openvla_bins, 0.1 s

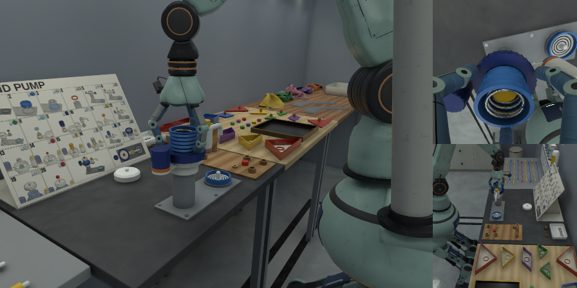R -74 -3 689, -2 95 31, 96 -7 26, 80, tips 0 -50 147, 42 30 147, -35 23 145. Base. Camera 376, 4 -95 -31

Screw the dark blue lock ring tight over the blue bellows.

128 121 126 128 128 128 180 128 128 128 128 128 128 127 129 128 128 128 128
